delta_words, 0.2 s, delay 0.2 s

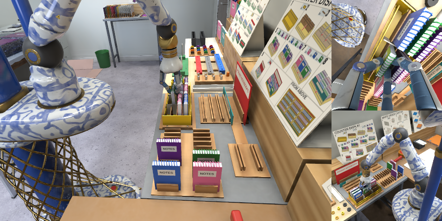R 9 411 783, 6 100 0, 99 -6 -9, 21, tips 0 -18 149, 16 11 147, -15 11 147. Base. Camera 507, -3 55 83, 100 6 0

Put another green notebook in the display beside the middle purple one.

R right 1 up 17 open 20t500488499i510505500m489505500 B500500500
